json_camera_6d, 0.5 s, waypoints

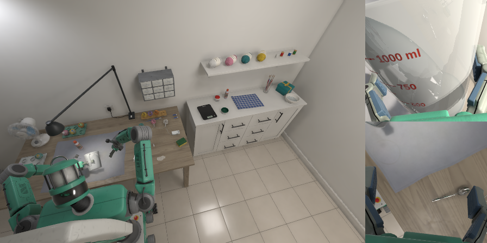R -560 246 1325, -39 51 77, 44 -63 64, 116. L -777 352 1375, 87 -17 47, 41 -29 -86, 109. Base. Camera 1316, -1 -65 -76
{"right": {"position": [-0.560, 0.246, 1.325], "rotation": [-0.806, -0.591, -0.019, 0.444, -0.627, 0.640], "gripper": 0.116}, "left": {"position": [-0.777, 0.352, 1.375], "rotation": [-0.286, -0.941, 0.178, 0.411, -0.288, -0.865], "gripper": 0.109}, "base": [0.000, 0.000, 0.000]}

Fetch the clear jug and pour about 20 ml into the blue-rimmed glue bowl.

{"right": {"position": [-0.559, 0.246, 1.325], "rotation": [-0.805, -0.593, -0.013, 0.450, -0.626, 0.636], "gripper": 0.116}, "left": {"position": [-0.776, 0.348, 1.371], "rotation": [-0.294, -0.932, 0.212, 0.396, -0.321, -0.860], "gripper": 0.090}, "base": [0.000, 0.000, 0.000]}
